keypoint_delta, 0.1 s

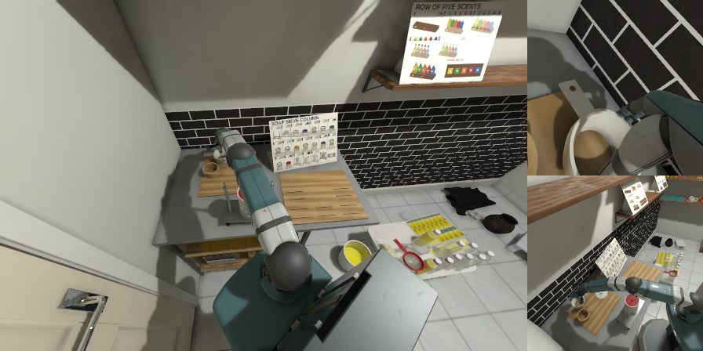R -263 737 835, 0 100 0, -39 0 92, 96, tips 15 -13 122, 21 109 123, 4 107 125. Base. Head -39 49. Camera 1598, 0 75 66, 100 0 0

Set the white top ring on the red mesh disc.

R500492501498501505502500496t500515505i499488504m500493501 B500500500
